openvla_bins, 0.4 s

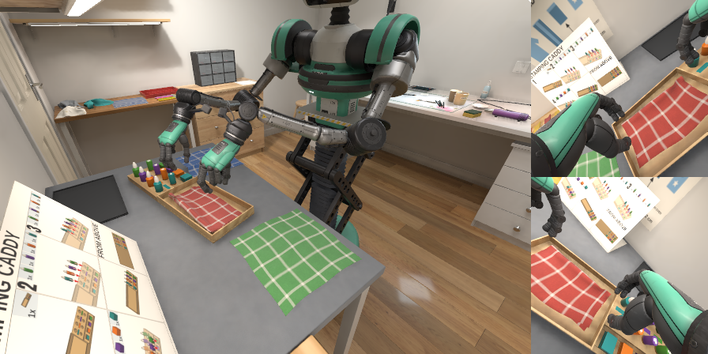R -291 -48 832, 6 86 50, -57 44 -69, 39, tips 15 20 124, 23 74 125, 6 74 126, -10 40 66, -21 39 59. L -140 21 706, -2 83 55, 77 -34 54, 38, tips 15 -20 124, 24 -74 126, 6 -74 126, -10 -40 66, -22 -39 59. Base. Camera 512, -2 -85 -52

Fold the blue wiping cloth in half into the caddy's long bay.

135 93 178 126 136 135 105 128 128 128 128 128 128 128 128 128 128 128 128 128 128 128 129 94 177 127 137 134 102 128 128 128 128 128 128 128 128 128 128 128 128 128 128 128 128 128 128
